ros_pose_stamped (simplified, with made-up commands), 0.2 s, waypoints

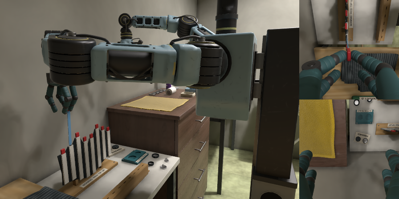R 564 -216 394, 0 0 -100, 0 100 0, 112, tips 19 -66 131, 19 66 131, -19 66 131, -19 -66 131. L 535 235 276, 0 0 -100, -100 1 0, 3, tips 19 9 132, 19 -10 131, -19 -23 131, -19 23 131. Base. Camera -53 731 449, 45 -87 -21, -89 -46 -2
right_pose: {position: {x: 0.5641, y: -0.2162, z: 0.3937}, orientation: {x: 0.000, y: -1.000, z: 0.001, w: 0.001}}
right_gripper: {position: 0.1117}
right_thumb: {thumb_x: 0.0186, thumb_y: -0.0659, thumb_z: 0.1312}
right_index: {index_x: 0.0186, index_y: 0.0657, index_z: 0.1312}
right_middle: {middle_x: -0.0186, middle_y: 0.0657, middle_z: 0.1312}
right_ring: {ring_x: -0.0186, ring_y: -0.0657, ring_z: 0.1312}
left_pose: {position: {x: 0.5354, y: 0.2349, z: 0.2759}, orientation: {x: -0.705, y: 0.709, z: -0.001, w: 0.001}}
left_gripper: {position: 0.0026}
left_thumb: {thumb_x: 0.0186, thumb_y: 0.0085, thumb_z: 0.1317}
left_index: {index_x: 0.0186, index_y: -0.0103, index_z: 0.1312}
left_middle: {middle_x: -0.0186, middle_y: -0.0225, middle_z: 0.1312}
left_ring: {ring_x: -0.0186, ring_y: 0.0229, ring_z: 0.1314}
base: {forward: 0.0000, left: 0.0000, turn_left: 0.000}

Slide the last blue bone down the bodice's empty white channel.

right_pose: {position: {x: 0.5645, y: -0.2163, z: 0.3935}, orientation: {x: 0.000, y: -1.000, z: 0.000, w: 0.001}}
left_pose: {position: {x: 0.5348, y: 0.2346, z: 0.2682}, orientation: {x: -0.705, y: 0.709, z: 0.000, w: 0.001}}
left_gripper: {position: 0.0000}
left_thumb: {thumb_x: 0.0186, thumb_y: 0.0060, thumb_z: 0.1309}
left_index: {index_x: 0.0186, index_y: -0.0067, index_z: 0.1297}
left_middle: {middle_x: -0.0186, middle_y: -0.0222, middle_z: 0.1313}
left_ring: {ring_x: -0.0186, ring_y: 0.0236, ring_z: 0.1315}
base: {forward: -0.0001, left: -0.0001, turn_left: 0.000}
